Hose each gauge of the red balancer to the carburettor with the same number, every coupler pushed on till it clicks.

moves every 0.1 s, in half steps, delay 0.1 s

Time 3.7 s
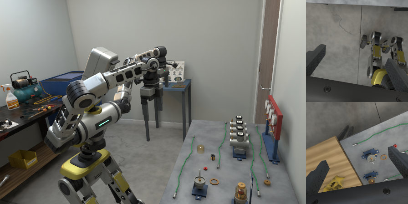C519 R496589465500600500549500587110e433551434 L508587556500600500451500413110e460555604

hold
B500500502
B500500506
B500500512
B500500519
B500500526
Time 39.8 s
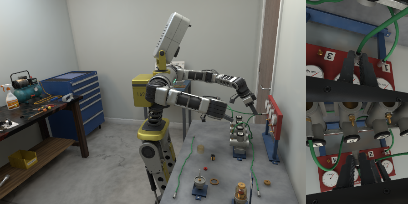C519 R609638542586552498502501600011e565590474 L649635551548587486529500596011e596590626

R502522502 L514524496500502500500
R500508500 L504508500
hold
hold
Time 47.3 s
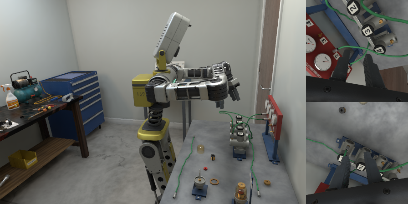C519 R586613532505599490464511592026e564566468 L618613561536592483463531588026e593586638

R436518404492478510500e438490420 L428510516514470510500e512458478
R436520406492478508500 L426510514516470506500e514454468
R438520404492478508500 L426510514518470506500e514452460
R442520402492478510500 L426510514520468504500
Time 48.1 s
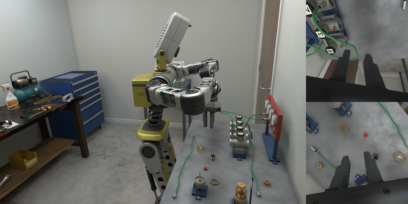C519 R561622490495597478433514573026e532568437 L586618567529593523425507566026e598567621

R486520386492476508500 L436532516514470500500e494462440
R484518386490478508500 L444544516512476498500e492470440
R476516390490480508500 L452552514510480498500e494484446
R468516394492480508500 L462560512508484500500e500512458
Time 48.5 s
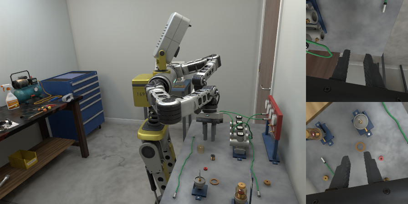C519 R556626465493596471421513560026e509572430 L572625571524589539413502549026e597559608

R458520398492480508500 L472566512506488500500e502534466
R448532408492480508500 L478568512504492500500
R438546422492482510500 L480568512502494500500
R430564446490484512500 L482568510500494500500
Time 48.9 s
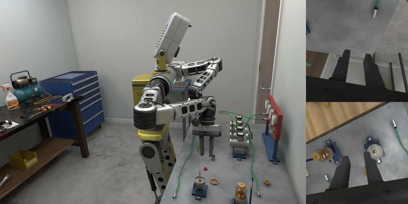C519 R547631443492593465412510547026e487575430 L565639573520586546409500541026e597564599

R424580470490486512500 L482570510498492500500
R422590496492488510500 L482570512498492500500
R422592518492490510500 L482566512500494500500e498562498
R424588534492492510500 L484560510500496500500
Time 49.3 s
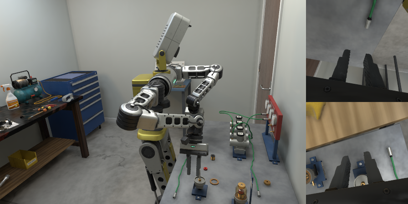C519 R531648435488590458407505537026e474575433 L561654576518587547406500535026e597576596

R430578538494494508500 L486552508500496500500
R444558534496496506500 L490538506500496500500
R460538526498496504500 L492526504
R482518514 L498514502
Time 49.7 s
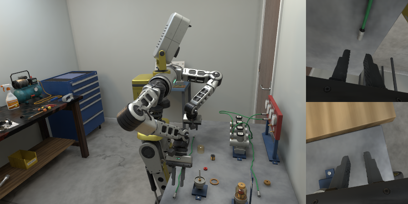C519 R516665442485587453405501532026e477576432 L558665578516586548405500532026e596586595

R496504504
R500500500
hold
R500504500 L500502500
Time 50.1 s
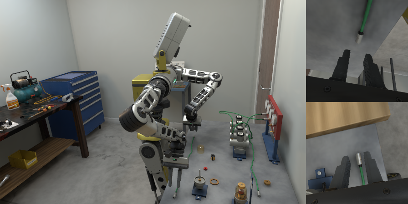C519 R513667444485587453405500531026e478576432 L558667578516586548405500532026e596587595

R502518500 L500516500
R502530500500502500500 L500532500
R502538500 L500540500
R500542502 L498542502
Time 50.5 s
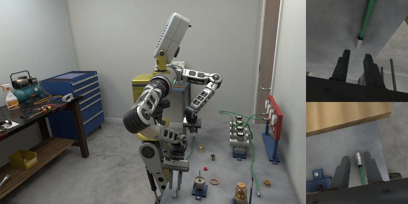C519 R513672444484587453405500532026e482578431 L558672578516586548405500532026e596589595

R500540502 L500538502498498500500
R500532500 L500530500
R500516500 L500518500
hold
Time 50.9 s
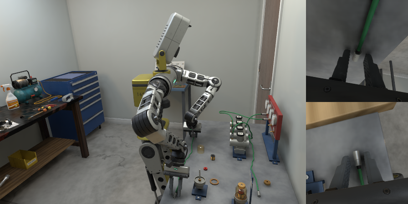C519 R513680445484587453405500532026e489582430 L558679578516587547405500531026e594594595

L500500500
hold
R500500500500500500474 L500500500500500500474
hold
hold
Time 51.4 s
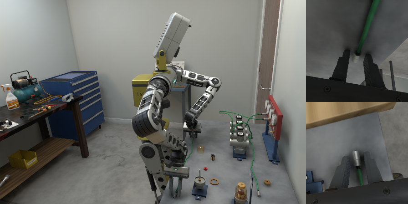C519 R513680445484587453405500532026e489582430 L558680578516587547405500531024e594595595

hold
R500494500500500502500 L500494500
R500474502502500508500 L500474498
R502450502504500514500 L500448498
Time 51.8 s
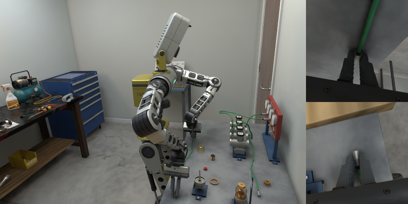C519 R513678445483587453405499532011e489582430 L558678578516587547405500531011e594595595

R504424502508498522500 L500424496498500500500
R512406500508496524500 L504408492496498498500
R530404490506490516500 L510404488490492496500e514430522
R552408478502482506500 L518408482484488496500e512430534
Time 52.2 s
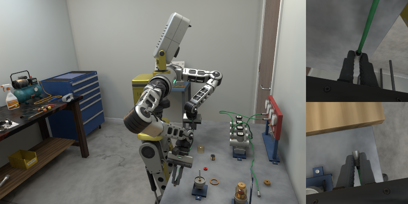C519 R515661445472586457406483529011e482577431 L558661577516588545405502530011e597585597

R572416470500476496500e492494502 L524416474478486494500e508434542
R582422468498472490500e496494502 L530422470472482490500
R586422472498468486500 L534422466468480488500
R588422484498466484500 L534424466466478490500
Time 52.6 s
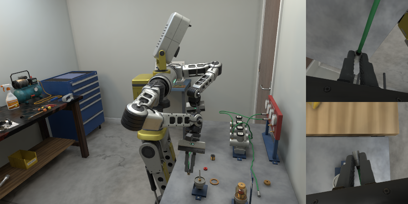C519 R531643439483587453401487510011e479575432 L564643571517594530402513517011e599570606

R590426504498466484500 L538430470466478490500
R592434528498468486500 L540438476468480490500
R590450552500470490500 L540450482470480490500
R584464570500472494500 L538464486472482490500
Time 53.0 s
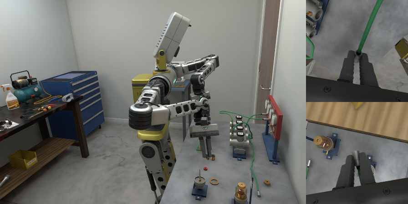C519 R551627442505587450401497485011e485575430 L572628565522597509402522497011e598561619

R574474584500474496500 L540476488474484490500
R562482596500476498500 L542484490474486492500
R552488602500478498500 L546488492474486492500
R546490608502476500500 L548490494474484492500
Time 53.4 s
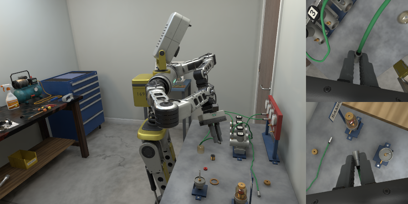C519 R566622461517586452406500467011e509574430 L581623563528596492406526480011e595560631

R538488610502472500500e612458540 L554490496472482490500
R538486608500470500500e606428550 L558488496470480490500
R548486602500470500500e596424562 L558486500468480490500
R564488594502472500500e584444566 L556486502470480490500
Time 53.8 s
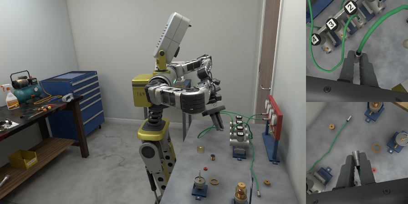C519 R575619485526586457415500447011e534567439 L593620562537590477412526461011e591564643

R576488586502472500500e572470564 L550486504472482490500
R582488582502474500500e564488560 L546488506472484490500
R586488580500474500500e560496564 L542488506472484490500
R586488580500474498500e552496564 L540486508474484490500
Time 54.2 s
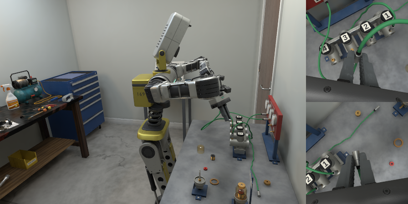C519 R592617504534587463427499432011e551558453 L604617563547580464420522445011e586568653

R584488580502474498500e546496566 L540486508474484492500
R584488580502474498500 L538488508474484492500
R588494578500474500500 L534494508474484492500
R590506572500474500500 L530508506474484492500
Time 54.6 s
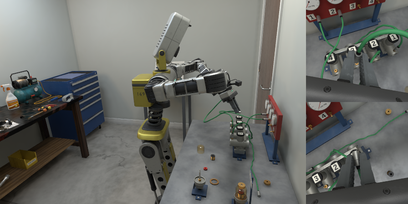C519 R610614521540587471442500419011e562558468 L613615565557569456429515431011e581572660

R594526556502474498500 L520530502474484492500
R594548536502476498500 L508552498478486492500
R586568514500480498500 L498574494482488494500e498554496
R578580498500482498500 L494586490486490494500e502560488
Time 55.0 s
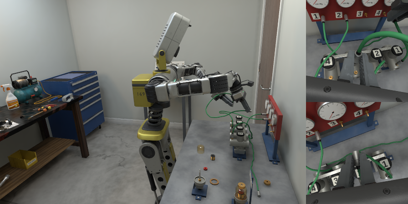C519 R630621533545587479457500410011e569563481 L616623565566557451438506422011e578580663

R570580490500486498500 L496586488488494494500e502558482
R558572486500488500500 L500576486490496496500
R544558488500490500500 L502558490494496498500
R530540490 L502538492496496498500
